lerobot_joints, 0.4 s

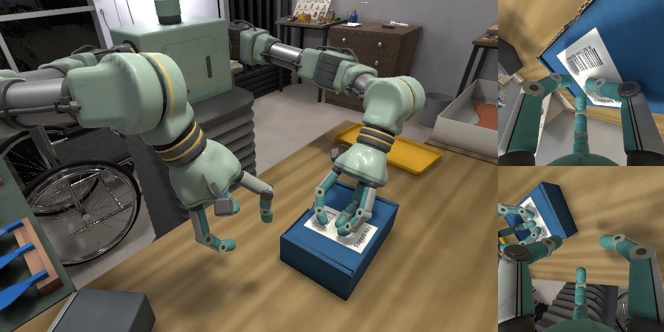R joints 107 54 -98 95 -97 85 -24, 553 -251 164, 20 35 -91, -73 -57 -38, 60, tips 0 -38 147, 33 19 147, -33 19 147. L joints 83 6 -75 52 -104 87 105, 626 -85 88, -1 -57 -82, 2 82 -57, 24, tips 0 16 144, 20 -11 147, -19 -11 147. Torso joints 267. Base. Camera 805 -463 485, -61 56 -56, 70 71 -5
{"right_j1.pos": 106.5, "right_j2.pos": 53.5, "right_j3.pos": -98.1, "right_j4.pos": 94.8, "right_j5.pos": -96.6, "right_j6.pos": 85.1, "right_j7.pos": -24.2, "right_grip.pos": 43, "right_thumb_x.pos": 0.0, "right_thumb_y.pos": -38.4, "right_thumb_z.pos": 146.8, "right_index_x.pos": 33.2, "right_index_y.pos": 19.0, "right_index_z.pos": 146.9, "right_middle_x.pos": -33.0, "right_middle_y.pos": 18.8, "right_middle_z.pos": 146.5, "left_j1.pos": 83.4, "left_j2.pos": 5.5, "left_j3.pos": -74.7, "left_j4.pos": 51.7, "left_j5.pos": -104.1, "left_j6.pos": 86.7, "left_j7.pos": 105.5, "left_grip.pos": 17, "left_thumb_x.pos": 0.0, "left_thumb_y.pos": 15.6, "left_thumb_z.pos": 143.7, "left_index_x.pos": 19.6, "left_index_y.pos": -11.3, "left_index_z.pos": 146.9, "left_middle_x.pos": -18.6, "left_middle_y.pos": -10.9, "left_middle_z.pos": 146.7, "t1.pos": 266.5, "forward.pos": 0.0, "left.pos": 0.0, "turn_left.pos": 0.0}

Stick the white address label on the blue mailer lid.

{"right_j1.pos": 106.5, "right_j2.pos": 53.4, "right_j3.pos": -98.1, "right_j4.pos": 94.6, "right_j5.pos": -96.5, "right_j6.pos": 85.1, "right_j7.pos": -24.4, "right_grip.pos": 42, "right_thumb_x.pos": 0.0, "right_thumb_y.pos": -39.1, "right_thumb_z.pos": 147.0, "right_index_x.pos": 33.4, "right_index_y.pos": 19.2, "right_index_z.pos": 146.9, "right_middle_x.pos": -33.4, "right_middle_y.pos": 19.2, "right_middle_z.pos": 146.5, "left_j1.pos": 83.5, "left_j2.pos": 5.1, "left_j3.pos": -74.8, "left_j4.pos": 50.9, "left_j5.pos": -103.9, "left_j6.pos": 87.0, "left_j7.pos": 105.0, "left_grip.pos": 24, "left_thumb_x.pos": 0.0, "left_thumb_y.pos": 30.7, "left_thumb_z.pos": 149.8, "left_index_x.pos": 19.4, "left_index_y.pos": -11.4, "left_index_z.pos": 147.0, "left_middle_x.pos": -18.7, "left_middle_y.pos": -11.4, "left_middle_z.pos": 146.8, "t1.pos": 266.3, "forward.pos": 0.0, "left.pos": 0.0, "turn_left.pos": 0.0}
